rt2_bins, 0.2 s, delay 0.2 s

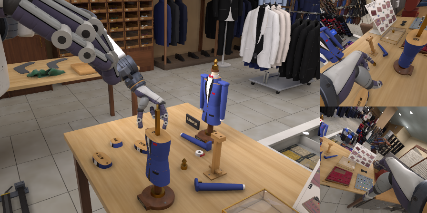R 449 -431 1367, 32 11 -94, 89 32 34, 96, tips 15 -12 123, 21 106 124, 4 106 125, -13 107 122, -28 104 102. L 535 180 1015, -4 -42 -91, -100 8 1, 44, tips 15 -6 125, 15 -87 125, 6 -43 74, -10 -40 66, -22 -39 60. Camera 551 -670 1458, 1 92 -40, 100 -1 0

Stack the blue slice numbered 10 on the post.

0 128 128 128 128 128 128 0 128 128 128 128 128 128 128 128 128 128 128 128 128 128 128 118 153 109 128 128 175 138 128 128 128 128 128 128 128 128 128 128 128 128 128 128 128
